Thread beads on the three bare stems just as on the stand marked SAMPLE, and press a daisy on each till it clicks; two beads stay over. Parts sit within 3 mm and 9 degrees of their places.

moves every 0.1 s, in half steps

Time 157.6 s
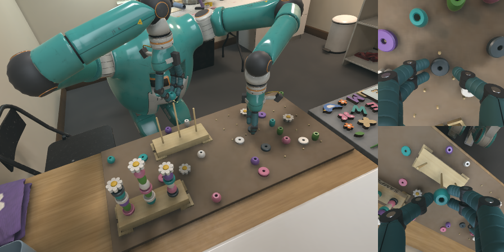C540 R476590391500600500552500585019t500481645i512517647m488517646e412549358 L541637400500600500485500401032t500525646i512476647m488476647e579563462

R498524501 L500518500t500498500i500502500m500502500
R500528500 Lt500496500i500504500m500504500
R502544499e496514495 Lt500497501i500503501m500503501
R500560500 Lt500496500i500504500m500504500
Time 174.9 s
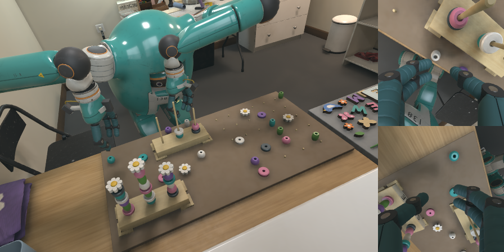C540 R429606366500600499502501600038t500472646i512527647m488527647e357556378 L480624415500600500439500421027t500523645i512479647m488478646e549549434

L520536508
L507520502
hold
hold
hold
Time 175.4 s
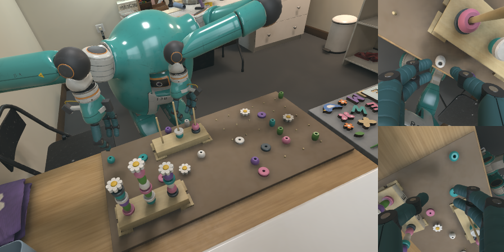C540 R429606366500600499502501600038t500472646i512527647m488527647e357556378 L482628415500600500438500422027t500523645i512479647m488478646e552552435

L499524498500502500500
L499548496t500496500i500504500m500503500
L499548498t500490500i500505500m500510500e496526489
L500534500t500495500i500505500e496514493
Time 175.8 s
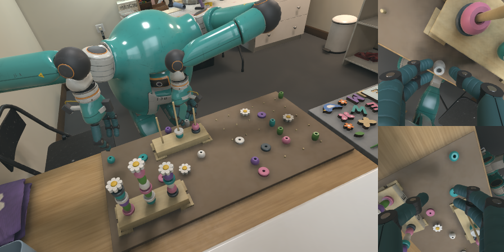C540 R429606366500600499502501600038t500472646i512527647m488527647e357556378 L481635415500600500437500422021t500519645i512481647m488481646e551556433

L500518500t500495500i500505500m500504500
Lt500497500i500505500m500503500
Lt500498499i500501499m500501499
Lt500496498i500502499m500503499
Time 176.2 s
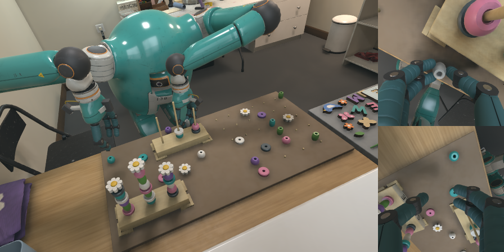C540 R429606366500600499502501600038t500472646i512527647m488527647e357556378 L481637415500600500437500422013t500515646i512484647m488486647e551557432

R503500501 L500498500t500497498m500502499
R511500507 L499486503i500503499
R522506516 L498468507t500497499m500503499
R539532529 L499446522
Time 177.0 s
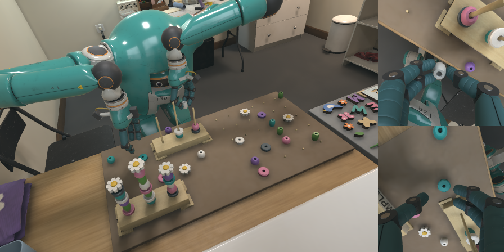C540 R442622375500600499502501600038t500472646i512527647m488527647e369561367 L482616418500600499437500422013t500515645i512484647m488487646e553545439

R511546509 L523414442
R503524501502500499500 L528426425
R500508500 L531440420
L525464435
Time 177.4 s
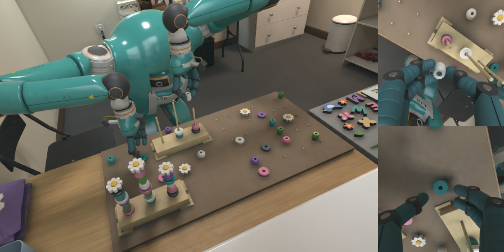C540 R444628376500600500502500600038t500472646i512527647m488527647e371563365 L488599404499600500437500422013t500515645i512484647m488487646e553541441

L518486458
L510498480
hold
hold
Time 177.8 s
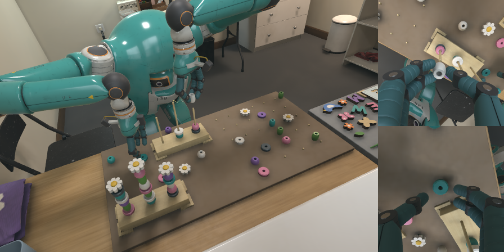C540 R444628376500600500502500600038t500472646i512527647m488527647e371563365 L490597398500600500437500422013t500515645i512484647m488487646e552542440

hold
R499526498 L497514499
R499552498t500505500i500496500m500496500 L497528499
R499552498t500506500i500495500m500495500 L500530500
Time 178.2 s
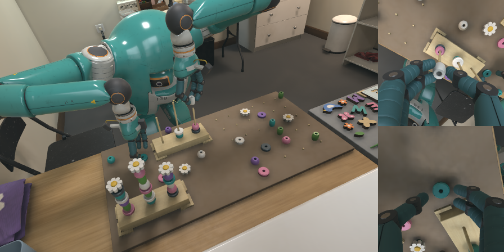C540 R444634375500600500502500600036t500473646i512526647m488526647e371565364 L490601398500600500437500422013t500515645i512484647m488487646e552543439

R500534500t500506500i500495500m500495500 L502524499
R500516500t500506500i500495500m500495500 L500524500e499504498
Ri500495500m500495500 L498530501
Rt500501500i500498500m500498500 L500546500
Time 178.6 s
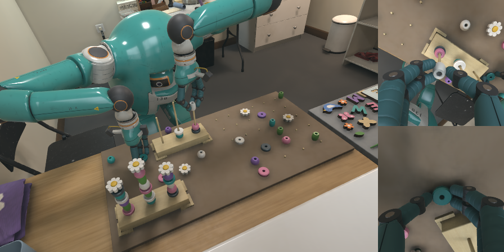C540 R444638375500600499502501600026t500478646i512521647m488521647e372567364 L490606398500600500437500422012t500515645i512484647m488487646e552545439

Rt500504498i500498499m500498499 L502566499
Rt500506498i500497499m500497499 L500566500
Rt500507498i500496499m500496499 L500552500t500497499i500503499
L500532500t500499500i500501500m500501500
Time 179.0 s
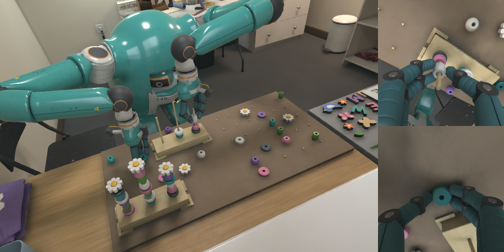C540 R444638375500600499502501600025t500478645i512520647m488521647e372567364 L490619398500600500437500422013t500515645i512484647m488487646e553552436

L500518500t500501500i500499500m500499500
Lt500502500i500498500m500498500
Lt500503500i500496500m500496500
hold
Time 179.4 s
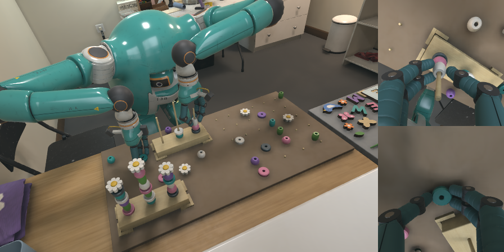C540 R444638375500600499502501600025t500478645i512520647m488520647e372567364 L490622398500600500437500422017t500517646i512482647m488485646e553553436

Lt500503500i500499500
L500498500i500501500m500498500
R499498503 L500486500
R499490503 L502472499
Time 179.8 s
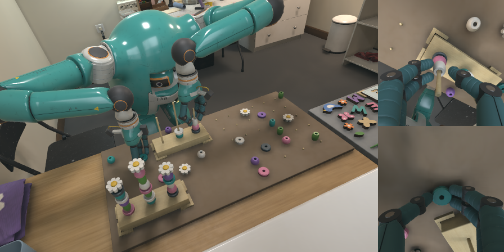C540 R444637375500600499502501600024t500479645i512520647m488521647e371567364 L490619398500600500437500422022t500520646i512481647m488482646e553552436

R501478502500504500500 L510464492
R502462499500508500500 L522464482t500504500i500497500m500496500
R502436499500510500500 L545472464t500506500i500494500m500494500
R504414499500514500500 L565486449e517500513
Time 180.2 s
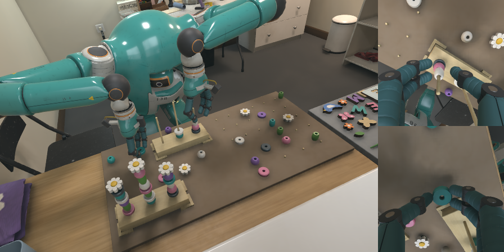C540 R444629375500600499507501600024t500479645i512521647m488521647e371564365 L495613394500600500437500422027t500523646i512479647m488479646e555550438

R509400501501516502500 L577500441
R514396504501514502500e522468497 L580508438
R523398507501514502500 L580516436
R531400511500516500500 L580522436
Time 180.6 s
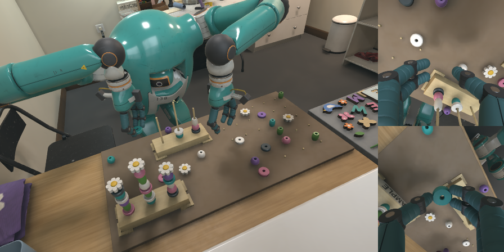C540 R448604377500600500520500598024t500479645i512521647m488521647e374558365 L514615379499600500437500422033t500526646i512475647m488476647e558553439

R541406516500516500500 L579528438
R551414519499514503500 L575532441
R565430525499514503500e592468478 L570540445
R575446530500514500500e594466486 L561544450
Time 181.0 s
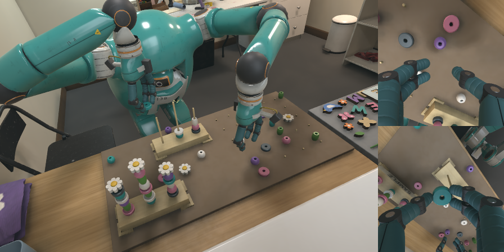C540 R460587382500600499531501595024t500479645i512521647m488521647e390552360 L530623367499600501437500422033t500526646i512475647m488476647e558561437

R585468535500516500500 L542542467
R590488537500516500500 L522532484
R593510539500514500500 L506518494
R590528537500514500500
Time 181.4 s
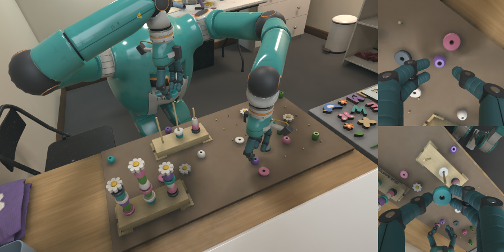C540 R480586390499600500541501591024t500479645i512521647m488521647e413548359 L535629363499600500437500422033t500526646i512475647m488476647e557565435

R583546534499516498500e585502508
R571556529499516498500
R544550519499512498500
R520538510499508498500 L500500500
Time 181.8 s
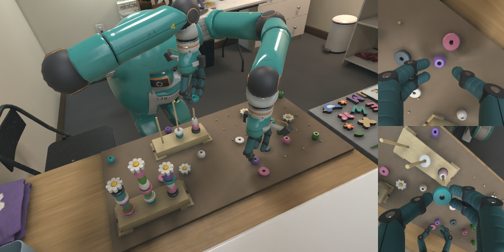C540 R493596395499600499551501586024t500479645i512521647m488521647e429550360 L535629363500600500437500422033t500526646i512475647m488476647e557565435

R507520502
R503506501502502499500
R500500500
hold
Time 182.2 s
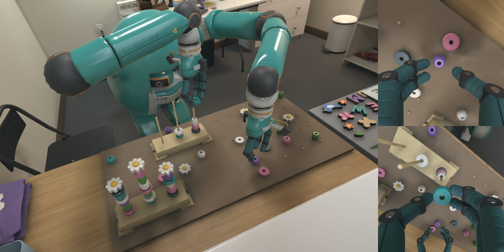C540 R493598395500600500552500585024t500479645i512521647m488521647e430551360 L535629363500600500437500422033t500526646i512475647m488476647e557565435

R498502501 L500504500
R489514506 L501526502
R482526510 L503546501t500495500i500505500m500504500
R486528509 L503548501t500494500i500506500m500510500
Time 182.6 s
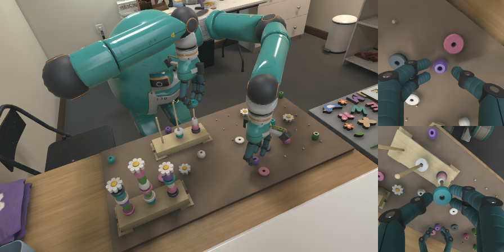C540 R491601397500600500552500585024t500479645i512521647m488521647e428552359 L535635363500600500437500422029t500523646i512477647m488477647e557568435

R495524504 L500534500t500494500i500506500m500505500
R498524501 L498518501t500494500i500506500m500505500
R500526500 Lt500499500i500501500m500501500
R500530500 Lt500496498i500503498m500503499
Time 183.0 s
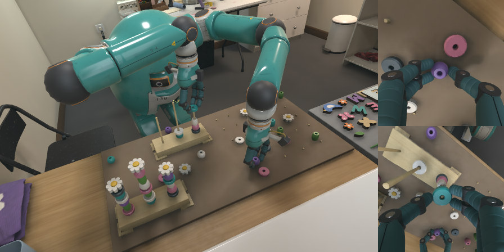C540 R491607397500600500552500585024t500479645i512521647m488521647e428555358 L535638364500600500437500422021t500519646i512481647m488482647e557570434

R500532500 Lt500495498i500504498m500504499
R500532500 Lt500494498i500505498m500505499
R498532501t500504499i500497499 Li500505499
R500524500t500501500i500499500m500499500 Lt500496499m500503499
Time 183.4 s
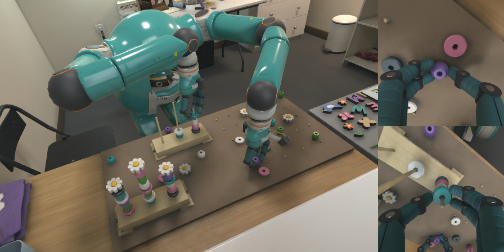C540 R491614397500600500552500585025t500479646i512521647m488521647e428559357 L535638364500600500437500422019t500518645i512482646m488483647e557570434

R500514500t500499500i500501500m500501500e497500499 Lt500497499i500504499
R500506500t500498500i500502500m500502500
Rt500497500i500504500m500504500 Li500503499
Rt500497500 Lt500496499
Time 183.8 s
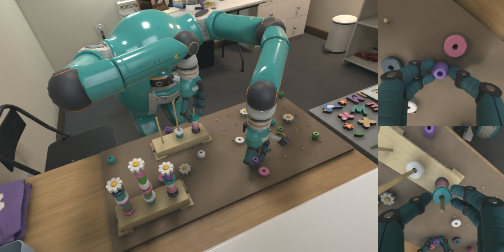C540 R491615397500600500552500585030t500476646i512523647m488524647e428559357 L535638364500600500437500422019t500519646i512482647m488484646e557570434

Rm500502500
hold
R500498500
R500484500
R499462498
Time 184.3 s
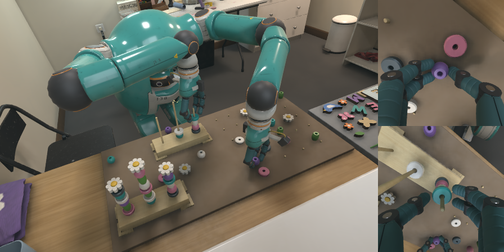C540 R491615397500600500552500585033t500475646i512525647m488525647e428559357 L535638364500600500437500422019t500519646i512482647m488484646e557570434

R494436489
R486416477t500497500i500502500m500502500 L500498500
R474416458 L500486500
R463428440 L499468503
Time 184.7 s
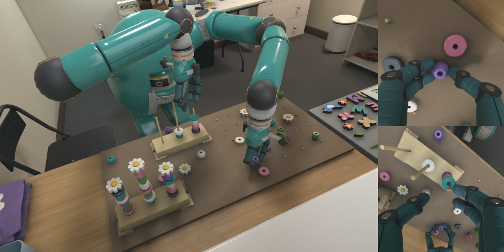C540 R487598392500600500552500585036t500473646i512526647m488526647e423552358 L535637364500600500437500422019t500519646i512482647m488484646e557570434

R453450423e428486499 L487444511
R446472413e422496499 L473426521
R443498409e421514497 L456424533
R446522413e425524497 L443428544
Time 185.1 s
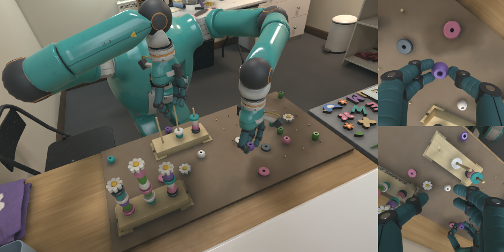C540 R476591374500600500552500585038t500472646i512527647m488527647e406552357 L529623368500600499437499422019t500519646i512482647m488484646e558562437

R450548420e432528499 L437436550
R455566428 L433440554
R462584443499500498500 L430448555t500495498i500504499e493456511
R471596457 L426452556m500503499
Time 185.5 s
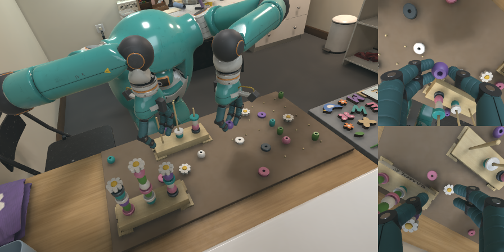C540 R466605358500600500552500585038t500472646i512527647m488527647e393559357 L515610379500600499437500422019t500519646i512482647m488484646e558552440

R480602471 L427454558
R490600482 L427456560m500504499
R495578491 L427464558
R497550497 L429470553t500496499m500503499
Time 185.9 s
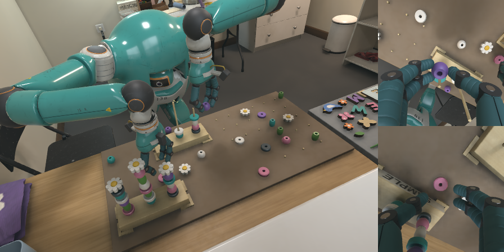C540 R463625353500600500552500585038t500472646i512527647m488527647e389567357 L499601392500600499437500422019t500518645i512482647m488484646e555544441

R500524500 L446482541i500503499
L467494528
L485500513t500496499e492490501
Re503490501
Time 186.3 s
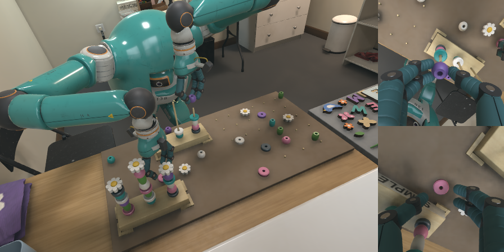C540 R463628353500600500552500585038t500472646i512527647m488527647e389568357 L490598398500600500437500422019t500519645i512482647m488484646e552541440

hold
hold
hold
hold
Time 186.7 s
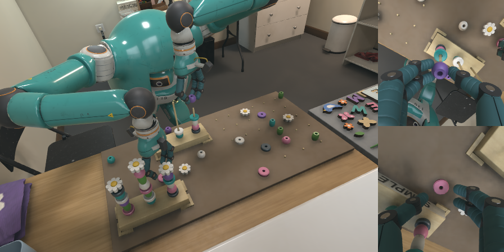C540 R463628353500600500552500585038t500472646i512527647m488527647e389567357 L490598398500600500437500422019t500519646i512482647m488484646e552541440

R497528499 L500514500
R497552499t500505499i500494499m500495499 L500528500
R498552501t500506499m500494499 L499530498
R500534500t500506500i500494500m500494500 L499526498
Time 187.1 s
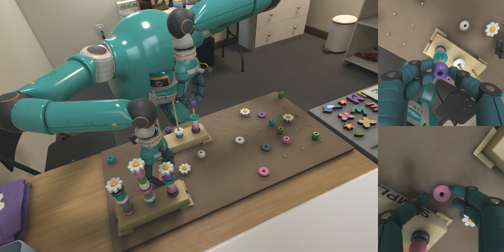C540 R463636353500600500552500585031t500475645i512523647m488524647e389570356 L490603398500600500437500422019t500519646i512482647m488484646e552543440

R500518500t500505500i500495500m500495500 L499524503
Rt500504500i500495500m500495500 L501526502
Rt500502499i500498499m500498499 L501534497
Rt500505498i500497499m500497499 L499538498t500497499i500502499m500502499
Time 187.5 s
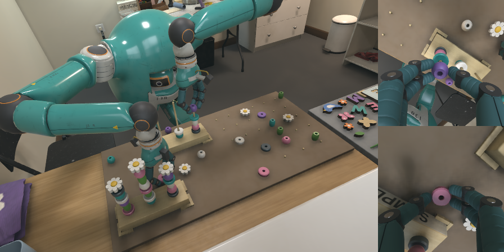C540 R463638353500600499552501585026t500477646i512520647m488521647e389571356 L490609398500600500437500422019t500519646i512482647m488484646e553546438

Ri500498499 L500528500t500499500i500501500m500501500
Rt500506499i500497499m500496499 L500516500t500501500i500499500m500499500
Lt500502500i500498500m500498500
L502502499t500503500i500496500m500496500
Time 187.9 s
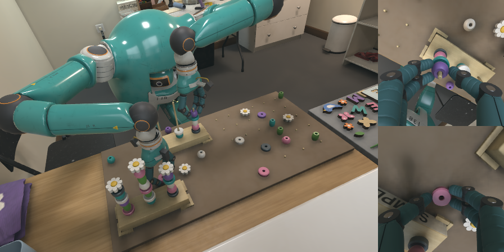C540 R463638353500600499552501586025t500478645i512520646m488520646e389571356 L490613398500600500437500422022t500520646i512480647m488482647e553548438

Lt500503500
Li500499500m500497500
R500504500 L499498498m500498500
R500498500 L501484497
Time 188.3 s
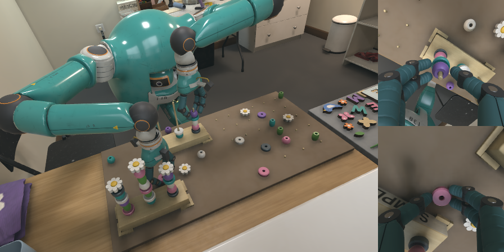C540 R463638353500600499552501585025t500478645i512520646m488520646e389571356 L490613398500600500437500422028t500523646i512478647m488479647e553548438

R500492500 L506468498
R500478500 L523454499
R501464502500496500500 L544450498
R501440510500494500500 L570462496
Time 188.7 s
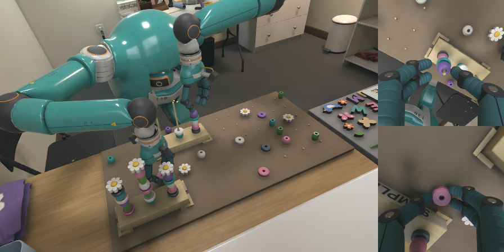C540 R463633353500600499551501586025t500478645i512520646m488520646e389569356 L495604398500600500437500422028t500523646i512478647m488478647e556545441

R501420521500494500500 L590480493
R502410531500496500500 L603498493
R502410544501494502500e506460506 L608514494e550514549
R502412552501494502500 L608524494
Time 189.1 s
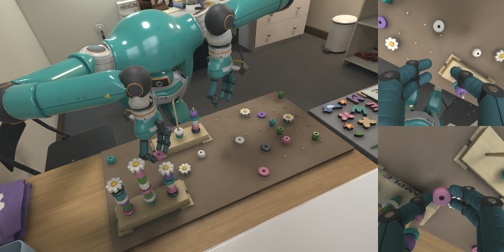C540 R463615360500600499547501588025t500478645i512520646m488520646e389562358 L517603396499600500437500422028t500523646i512478647m488478647e567547452

R502416558501494502500 L605530493
R503422566 L604536491
R504430568500496500500 L602542491
R503446566500494500500 L599548493
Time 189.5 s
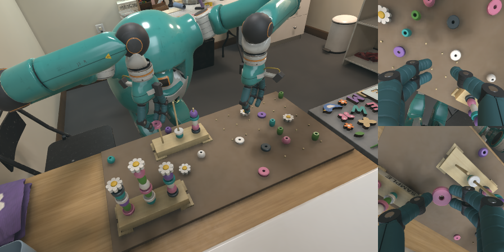C540 R464598374500600499544501590025t500478645i512520646m488520646e393555358 L539611395499600500437500422028t500523646i512478647m488478647e576553460

R501464561503494501500 L595552494
R502490544503494501500 L589556494
R501510523 L580560494
R501512508 L556552496e509520510
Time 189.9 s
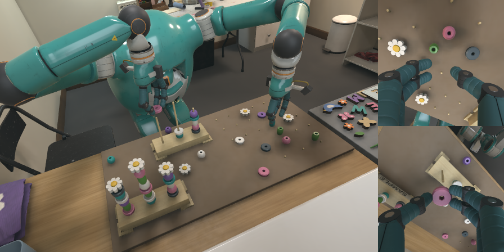C540 R464594384500600499540501591025t500478645i512520646m488520646e397553358 L559623394499600500437500422028t500523646i512478647m488478647e580561465

L528538497
L510518499
R500500500
hold
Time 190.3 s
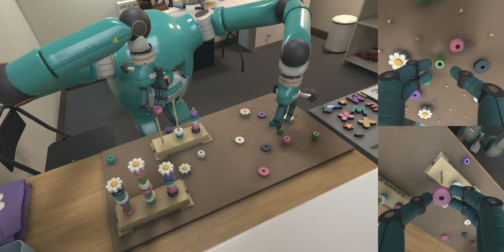C540 R464595384500600500541500591025t500478645i512520646m488520646e397553358 L563628394500600500437500422028t500523646i512478647m488478647e581562466

hold
R489514506 L499524498
R480526511 L500546500t500495500i500504500m500504500
R484526509e482502504 L500546500t500494500i500505500m500510500
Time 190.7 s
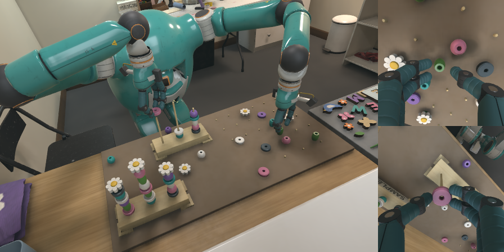C540 R462598385500600500541500591025t500478645i512520646m488520646e395554358 L563633394500600500437500422026t500522646i512479647m488479647e581565465

R495522504 L500532500t500494500i500505500m500505500
R500524500 L500518500t500494500i500505500m500505500
R500528500 Lt500495500i500505500m500504500
R498542501 Lt500498500i500501500m500501500
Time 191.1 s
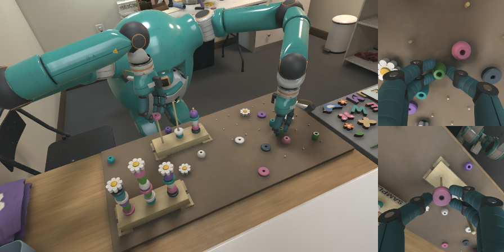C540 R461602386500600500541500591025t500478645i512520646m488520646e393555358 L563637393500600500437500422015t500516646i512484647m488485647e581567465

R498558501 Lt500496498i500503499m500503499
R500566500 Lt500495497i500504498m500504498
R501564502 Lt500493497i500506498m500506498
R499558503 Lt500494498
